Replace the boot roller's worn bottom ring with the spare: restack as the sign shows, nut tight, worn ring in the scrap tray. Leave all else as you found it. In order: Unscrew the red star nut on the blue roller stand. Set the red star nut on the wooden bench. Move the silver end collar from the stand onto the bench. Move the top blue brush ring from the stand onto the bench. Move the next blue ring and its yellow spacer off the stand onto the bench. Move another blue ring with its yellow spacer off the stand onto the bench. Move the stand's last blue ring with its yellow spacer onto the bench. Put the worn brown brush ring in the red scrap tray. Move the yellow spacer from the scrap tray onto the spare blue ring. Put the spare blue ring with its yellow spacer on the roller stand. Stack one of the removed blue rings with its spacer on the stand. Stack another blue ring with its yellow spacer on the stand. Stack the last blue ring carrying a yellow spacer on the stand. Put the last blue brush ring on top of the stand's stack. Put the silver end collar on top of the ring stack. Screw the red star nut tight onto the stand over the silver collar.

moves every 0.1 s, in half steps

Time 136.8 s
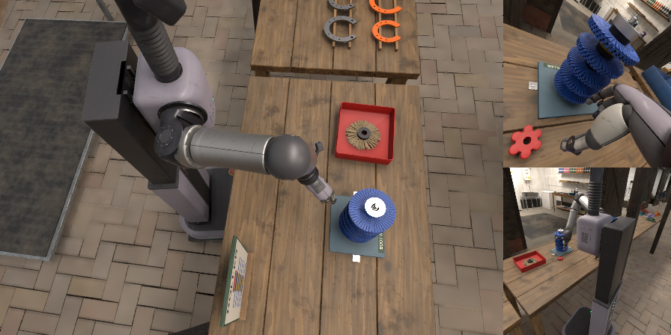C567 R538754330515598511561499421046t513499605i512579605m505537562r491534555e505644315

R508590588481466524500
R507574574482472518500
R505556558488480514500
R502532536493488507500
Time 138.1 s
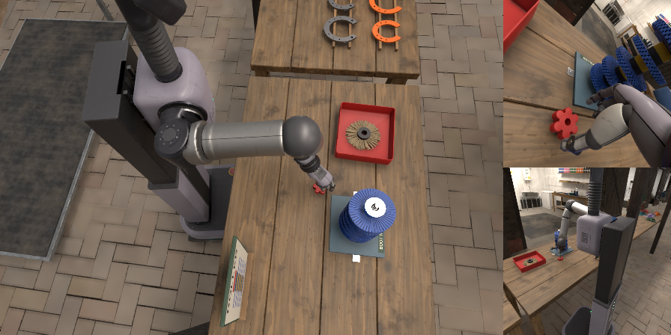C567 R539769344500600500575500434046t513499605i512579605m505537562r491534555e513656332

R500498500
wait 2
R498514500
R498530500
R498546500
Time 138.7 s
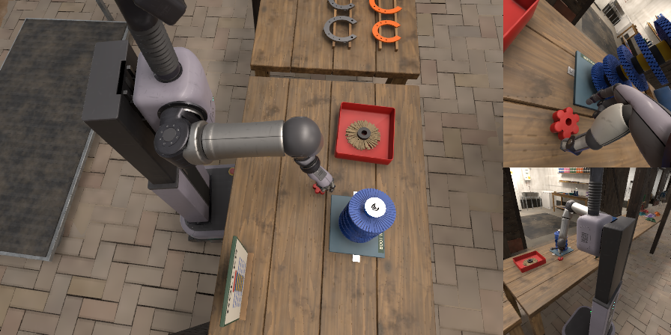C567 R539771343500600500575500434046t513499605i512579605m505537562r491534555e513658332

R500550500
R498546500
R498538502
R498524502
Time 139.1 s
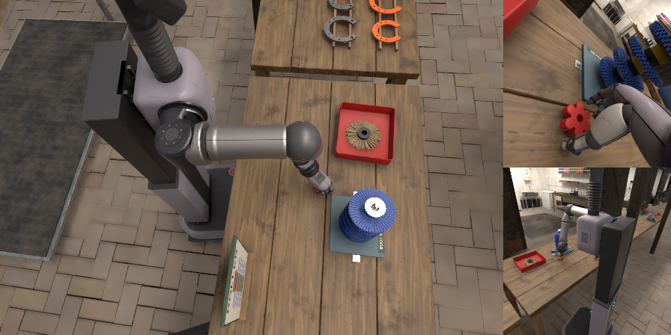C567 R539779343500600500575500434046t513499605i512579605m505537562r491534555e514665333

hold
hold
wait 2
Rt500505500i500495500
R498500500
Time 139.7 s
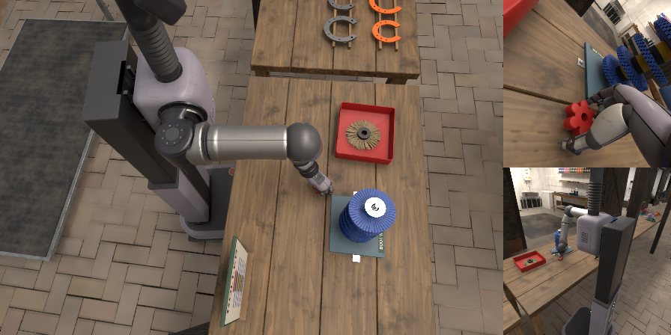C567 R539781343500600500575500434044t513500605i512578605m505537562r491534555e514667334

Ri500495500
Rt500504500i500495500
Rt500504500i500495500
Ri500495500
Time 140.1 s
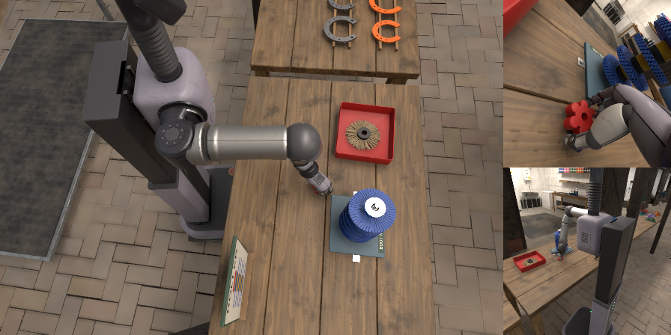C567 R539781343500600500575500434035t513506605i512571605m505537562r491534555e514667334

Rt500503500i500495500
Rt500503500i500495500
Rt500504500i500495500
Rt500504500i500495500
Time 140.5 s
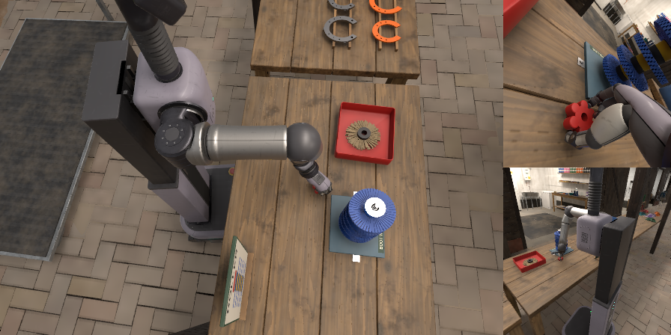C567 R539781343500600500575500434029t513510605i512565605m505537562r491534555e514667334

Rt500504500i500495500
Rt500501500i500499500
Rt500507499i501493499r500500499
R500494502t501513498i502488497m500500497r500500497
R500472500t501515498i502486497
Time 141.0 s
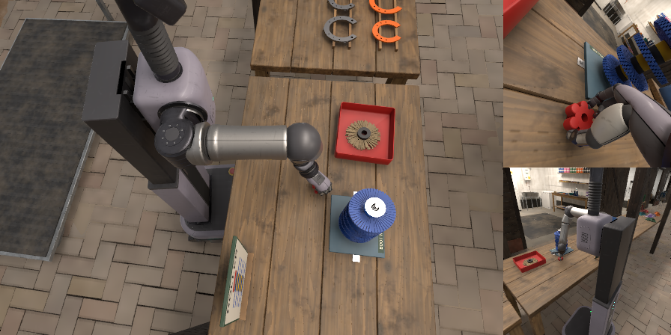C567 R539780343500600500575500434024t513513604i513561605m505537560r491534553e514667334

R502442498t500507499i500492498e494448485
R507408491i500493499m500500497r500500498e487418473
R512382484r500500498
R517366478m500500497r500500498
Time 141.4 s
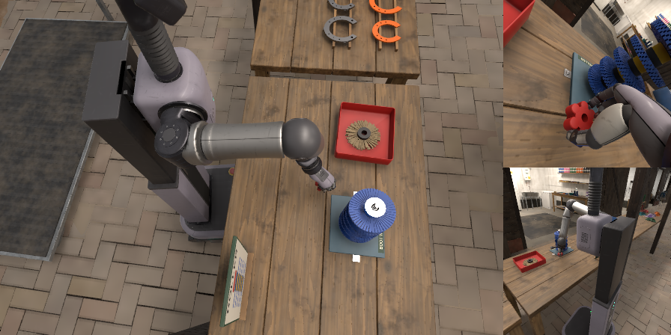C567 R541766342500600500575500434024t513512604i512561605m505537557r491534551e513656330

R521360473
R523358471t501510499i502490498m500500498r500501498
R523356471500502500500t501512499i502488498m500500498
R523356471t501514498i502486497m500500498r500501498
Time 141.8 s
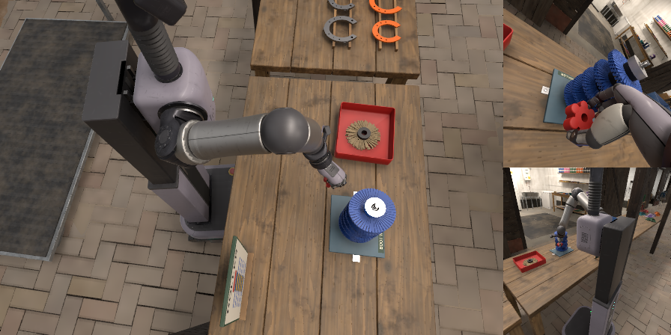C567 R545743337500600500575500434024t513513604i513561605m506537554r491535549e504636324

R523356471t501516497i501485496m500501498r500501498
R523358471t501518497i501483496e419418461
R524360467500502500500t502519496i502482495r500501499e418432457
R535372456
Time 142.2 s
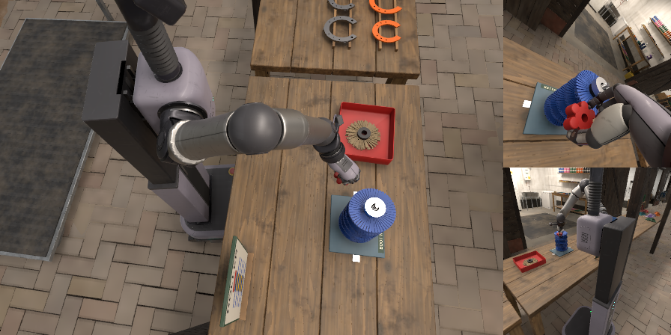C567 R549720331500600501574500433023t513514604i512560605m505538553r491536547e491621318

R549388440
R567420419498502500500
R577452406
R575488406
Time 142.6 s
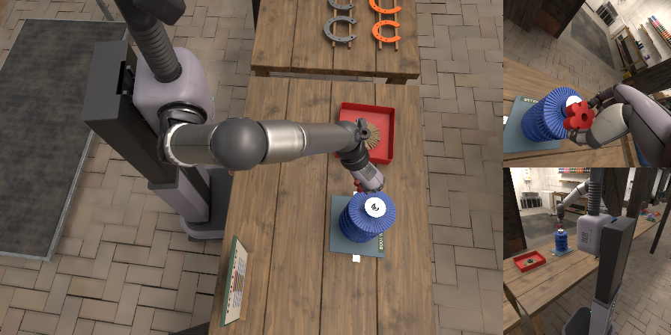C567 R560708319500600500574500432023t513514604i513561605m505538553r491536547e485619311

R565514418
R544534444t500516497i502484496
R524542469t500513498i502486497
R509534489t500507499i501492498
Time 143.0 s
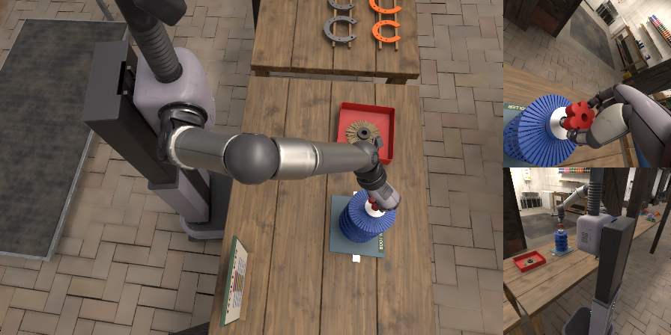C567 R567713309500600500574500432024t513513604i513561605m505538553r491536547e489626307

Rt500506499i500493498
hold
Ri501493499
hold
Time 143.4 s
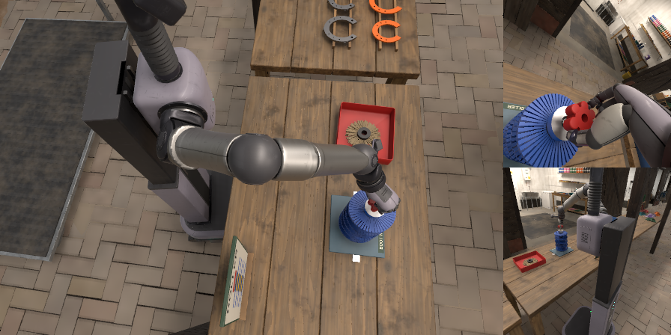C567 R567715309500600500574500432025t513512604i513561605m505538553r491536547e491627307

hold
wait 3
R498496504
hold
hold
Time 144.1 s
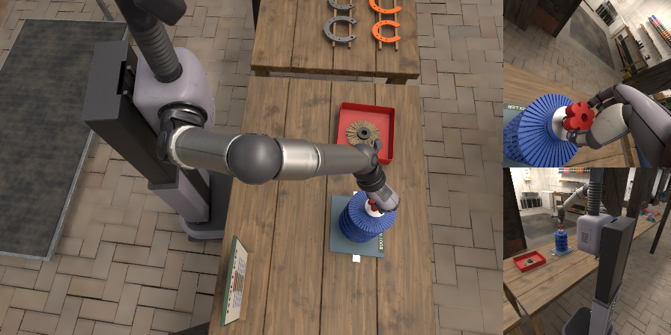C567 R567715309500600500574500432025t513513604i513561605m505538553r491536547e491627307

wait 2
R500502500
R502506498
R502508498
R500508500
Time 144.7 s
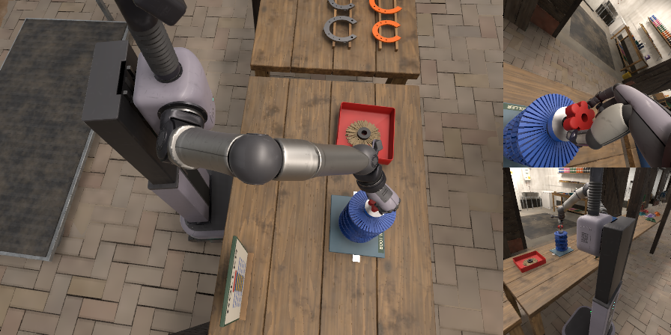C567 R568716309500600500574500432025t513513604i513561605m505538553r491536547e491627307

R498508502
R498508502
R498510502t501508500i500493499
R498512502
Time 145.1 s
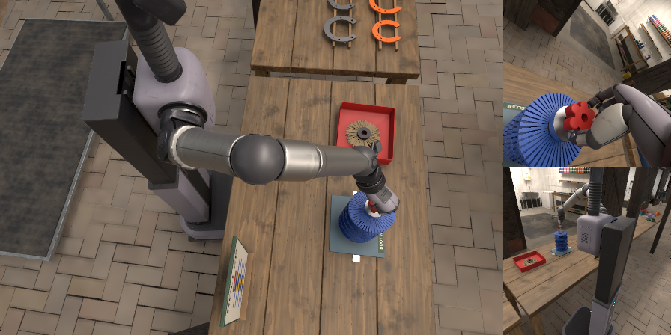C567 R568717309500600500574500432025t513513604i513561605m505538553r491536547e492628307

R498510502
R498508502500504500500
R498504502500516500500
R498502502500530500500
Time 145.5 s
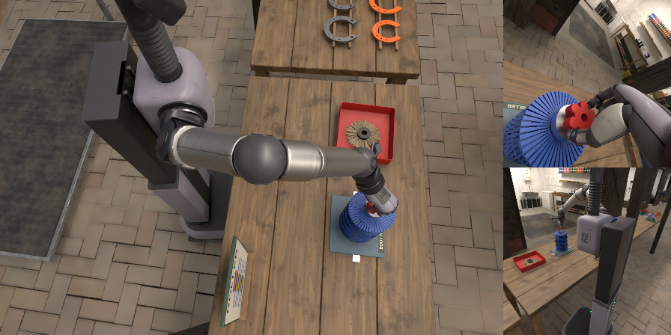C567 R568719309500600500572500430024t513513605i512561605m505538553r491536547e493629308

R498500504500542500500
R498498502500548498500t501508499i501492499
R498498502500550498500t502507499i501493499
R498498502500550500500
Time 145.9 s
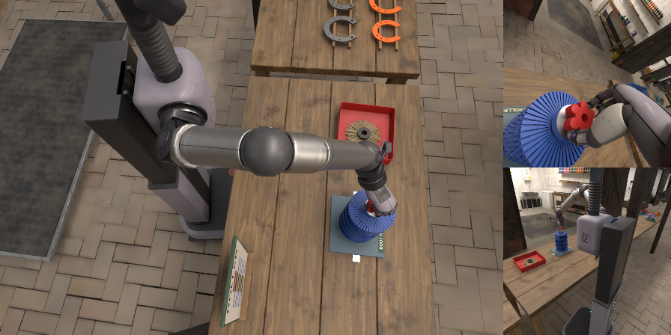C567 R568719309500600500553500415024t512513605i513561605m505538553r491536547e496630312

R498498502500548500500
R498498504500548500500t503509499i501492498
R498498504500550500500t503507499i501493498
R498498504500550500500
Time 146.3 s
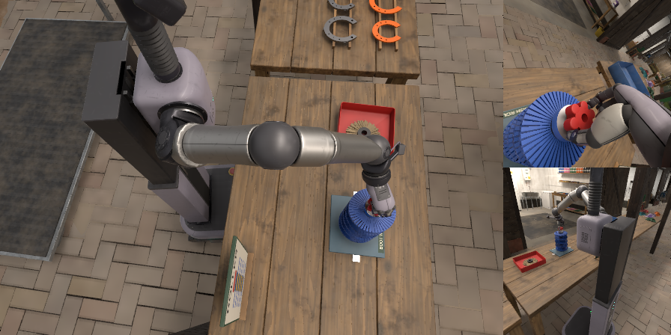C567 R568719309500600500527500404024t512513604i513561605m505538553r491536547e500633316

R498498502500550500500t503509499i501491498
R498498502500546500500t503511499i501488498
R498498502500534500500t503513498i501486497
Rt503515497i502485496
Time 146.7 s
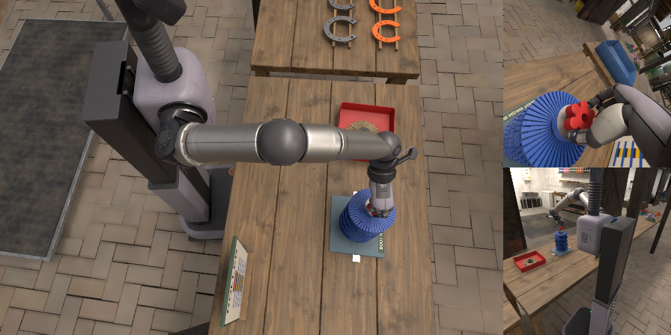C567 R567719309500600500502500400024t513513604i513561605m505538553r491536547e503636319

Rt503517497i502483496
Rt503515498i502485497
Rt503517497i502483496
Rt502518496
R501498506500498500500t501509499i501491498
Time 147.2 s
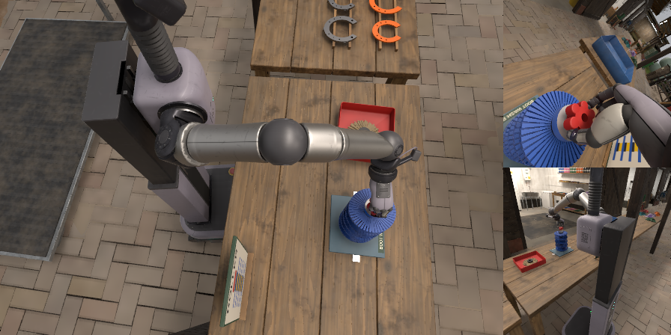C567 R567719309500600500499500400023t513514604i513561605m505538553r491536547e503637319

R501498510500496500500t500499500i500500499
R500498516t500498500i500501500
R500498520500496500500t500497500i500502500
R499498522t500495500i500502500
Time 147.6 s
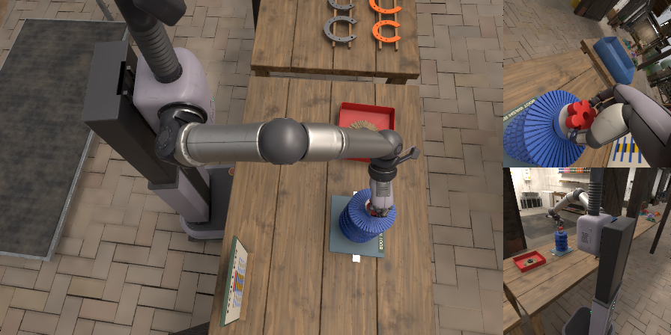C567 R567719310500600500500500400027t513512604i512567605m505538553r491536547e503636320

R499498522t500492500i501505500m500499502r500499502
R498498520t500486500i502513500m500500505r500498505
R498498520t500489500i502512500m500500505r500498506
R494498517i502510500m500500505r500499505
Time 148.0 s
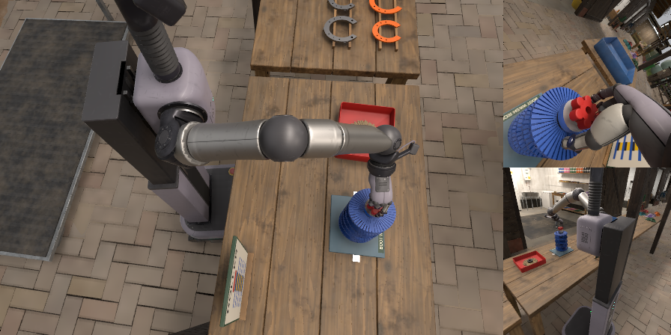C567 R567719313500600500501500400047t513500605i512581605m506538557r491534551e504636321

R486500514500496500500m500499504r500500504
R476498515500494500500i501500500m500499504r500500502
R468500522500492500500i501497501e485474506
R468500532500490500500i500495501
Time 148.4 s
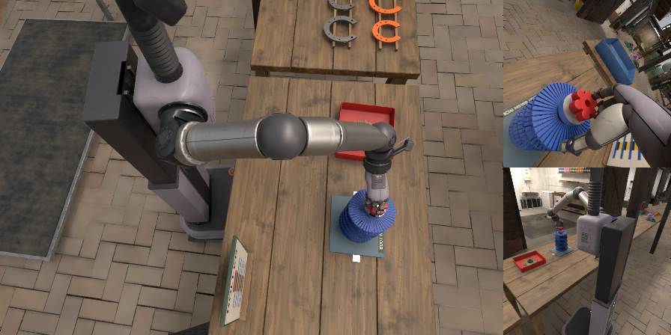C567 R565719315500600500504500400052t513498604i515589604m505537562r491534555e502634321

R473498544500488500500i499493501
R488498550500486500500i498490502r500500501
R504498552500486500500i499488502
R524498546500486500500i502487503
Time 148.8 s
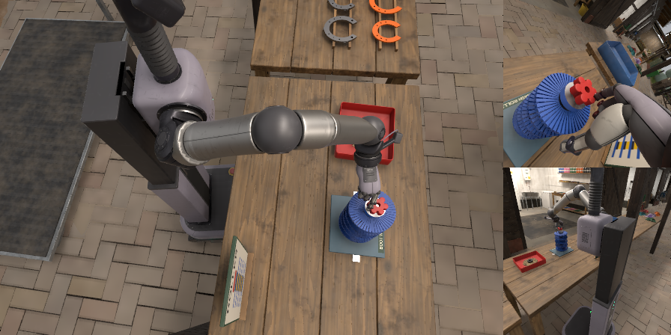C567 R561719320500600500509500400052t513498605i509589603m505537562r491534555e501631324

R539498536500484498500i505486503
R552500516500482498500i505489502
R547502492498482500500i504495501
R533502474500484500500i503500501
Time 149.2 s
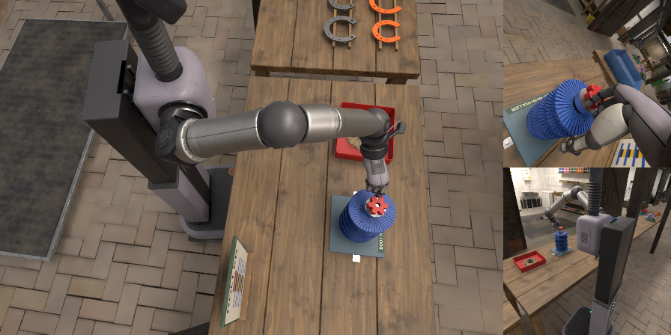C567 R568719325500600500518500402044t513498604i513572606m505537562r491534556e503634326

R516500462500486500500i502503501
R499500456500486500500i501506500
R482500454500486500500i500508499
R467500460500488500500i498509499
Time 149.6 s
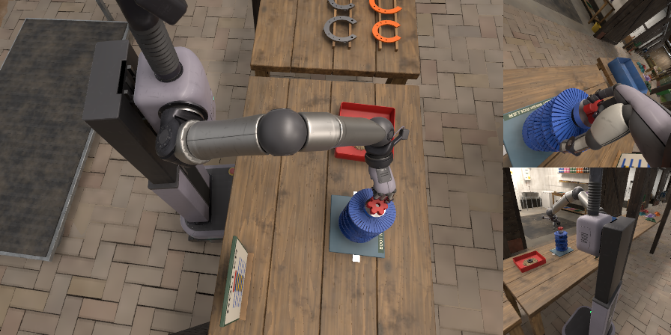C567 R570719319501600500526500404045t513498604i517573607m505537562r491534556e502634322

R450500470500488500500i496509498
R442500485500488500500i494505498
R440498507500488500500
R451498526500488500500i495496501
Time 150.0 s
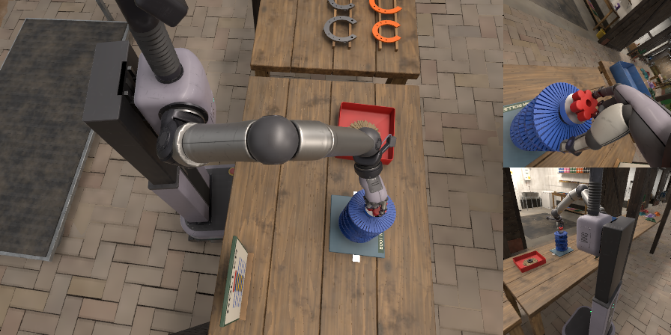C567 R563720314501600500534500406052t513498604i514588603m505537562r491534556e498629317

R465498542500488500500i497493502e488478516
R484498548500488500500i498490503
R502498550500486500500i501488503
R522498546500484500500i503486504
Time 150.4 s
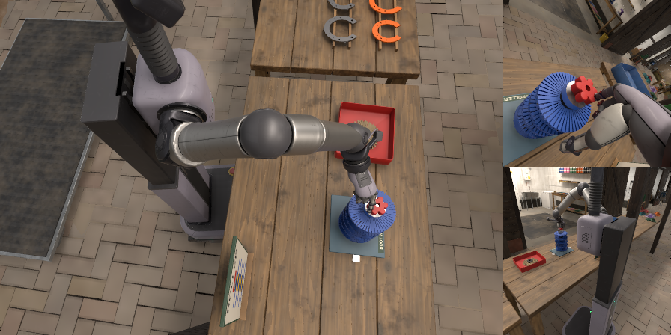C567 R558720319500600500538500408053t513498605i508590602m505537562r491534556e496626319

R541498539500482500500i504484504
R555500524500480500500i505488503
R550504496500484502500
R533502472500484500500i503500500
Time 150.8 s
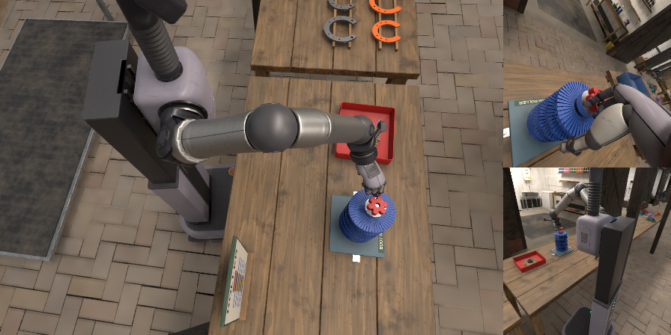C567 R565720324500600500547500412044t513498604i513571607m505537562r491534556e498629321

R515500458500486500500i502505499
R498500452500486500500i500508499
R482500450500488500500i500511499
R466500456500488500500i499510499
